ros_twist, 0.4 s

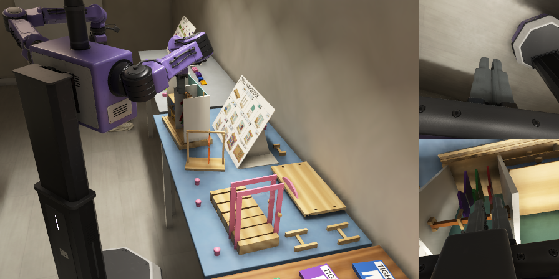R 559 -15 244, 2 -1 -100, 57 82 0, 12. L 444 371 348, 0 0 -100, -50 -87 0, 4. Base. Camera -804 -1130 962, 72 50 -49, 58 -82 1

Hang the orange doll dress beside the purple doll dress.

right_twist: {linear: {x: -0.025, y: -0.043, z: 0.093}, angular: {x: 0.01, y: -0.01, z: -0.69}}
right_gripper: {position: 0.020}
left_twist: {linear: {x: 0.000, y: 0.000, z: 0.000}, angular: {x: 0.00, y: 0.00, z: 0.00}}
left_gripper: {position: 0.007}
cmd_vel: {linear: {x: 0.000, y: 0.000}, angular: {z: 0.000}}
